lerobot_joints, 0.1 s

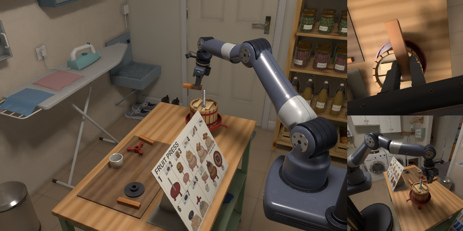R joints 39 64 32 8 76 -45, 605 -403 245, 19 1 -98, 8 -100 0, 19. Torso joints 585. Base. Camera 127 928 942, 36 -77 -52, -91 -40 -3
{"j1.pos": 38.9, "j2.pos": 63.7, "j3.pos": 32.1, "j4.pos": 7.5, "j5.pos": 76.3, "j6.pos": -44.5, "grip.pos": 17, "t1.pos": 585.5, "forward.pos": 0.0, "left.pos": 0.0, "turn_left.pos": 0.0}

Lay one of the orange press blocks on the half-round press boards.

{"j1.pos": 42.1, "j2.pos": 58.5, "j3.pos": 42.2, "j4.pos": 6.9, "j5.pos": 71.3, "j6.pos": -42.5, "grip.pos": 0, "t1.pos": 585.5, "forward.pos": 0.0, "left.pos": 0.1, "turn_left.pos": 0.0}
